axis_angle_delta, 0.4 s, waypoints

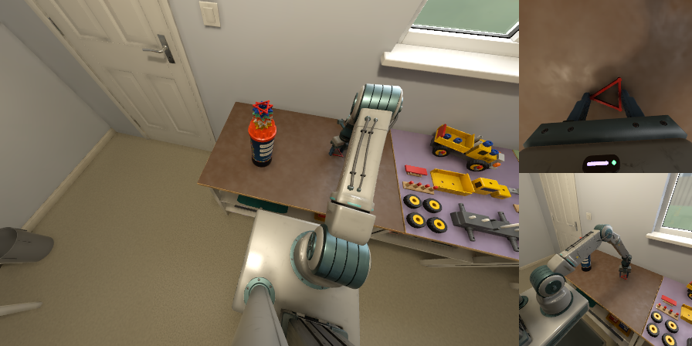R 643 -110 752, 0 0 -100, 50 -87 0, 56. Base. Camera -13 166 1538, 47 12 -87, 24 -97 0

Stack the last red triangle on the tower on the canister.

position: -0.1 0.2 2.1; rotation: -0.96 0.24 0.13 0.1; gripper: 4.6
base: 0.0 0.0 0.0
